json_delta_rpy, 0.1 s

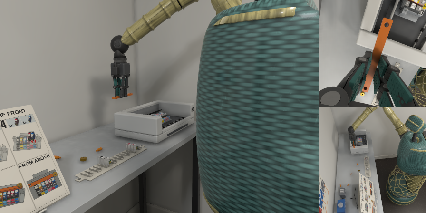R 752 -251 230, 1 1 -100, -99 -11 -1, 15. Base. Camera -109 667 409, 56 -81 -20, -82 -57 -2

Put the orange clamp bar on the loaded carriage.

{"arm": {"position": {"x": -4.7, "y": -22.3, "z": -0.9}, "rotation": {"roll": -0.2, "pitch": 0.0, "yaw": -0.2}, "grip": 0.00}}
